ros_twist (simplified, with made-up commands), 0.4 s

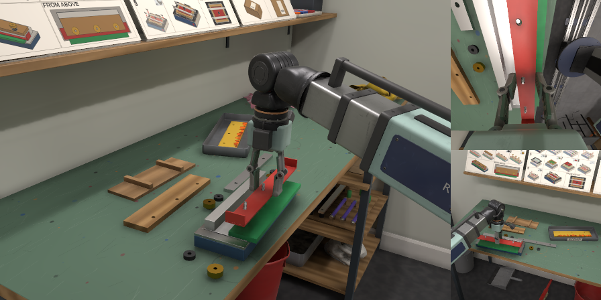R 569 -175 84, 0 0 -100, -100 -8 0, 37. Base. Camera 235 565 469, 47 -81 -36, -86 -51 3

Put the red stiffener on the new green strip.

twist: {linear: {x: 0.000, y: 0.000, z: -0.023}, angular: {x: 0.00, y: 0.00, z: 0.00}}
gripper: {position: 0.028}
cmd_vel: {linear: {x: 0.000, y: 0.000}, angular: {z: 0.000}}
